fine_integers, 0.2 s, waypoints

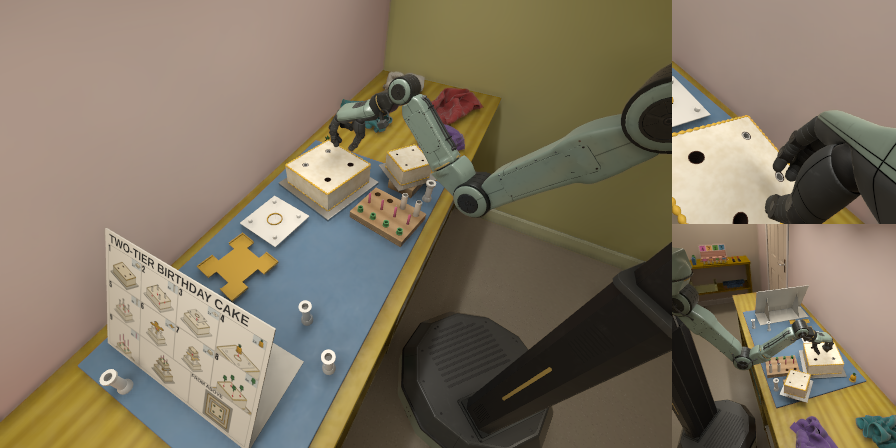R 654 320 172, 14 12 -98, 69 70 18, 29, tips 19 32 149, 31 80 150, 8 80 150, -14 48 80. Base. Camera -168 654 790, 62 -23 -75, -35 -94 -1
65419,32049,17226,11594,28229,2499,2901,1942,3222,14906,3107,8046,15003,779,8019,14960,-1381,4848,7954,0,0,0

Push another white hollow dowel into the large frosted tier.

60647,29536,16957,11173,28638,2045,2882,1923,3245,14908,3104,8042,15005,780,8071,14961,-1380,4847,7964,1,0,4
